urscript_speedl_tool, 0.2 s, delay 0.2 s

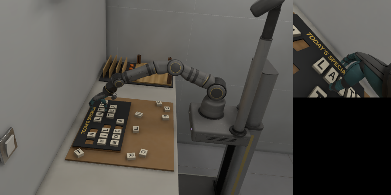R -218 863 1271, 0 100 0, -100 0 3, 64, tips 13 1 105, 18 78 105, 3 77 105. Base. Camera 939, 3 52 86, 100 -6 0

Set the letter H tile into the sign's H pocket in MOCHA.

speedl(in_tool([-0.005, 0.000, 0.000, 0.00, 0.00, 0.00]), a=5)
rq_move(50)
set_thumb([0.000, 0.000, 0.000])
set_index([0.000, 0.000, 0.000])
set_middle([0.000, 0.000, 0.000])
set_base([0.000, 0.017, 0.00])
